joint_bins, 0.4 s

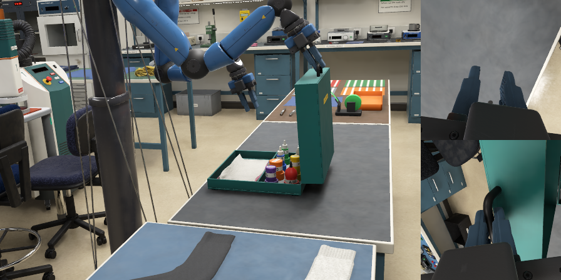R joints -12 34 94 -6 -97 99, 695 -111 377, 53 1 -85, -85 0 -53, 10. L joints -11 -15 126 -4 -91 -80, 404 166 183, 34 0 -94, -94 1 -34, 28. Torso joints 832. Base. Camera 870 -1621 586, -33 90 -28, 94 32 -6

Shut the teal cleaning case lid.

124 113 154 122 122 132 21 128 128 128 128 128 128 76 128 128 128 128
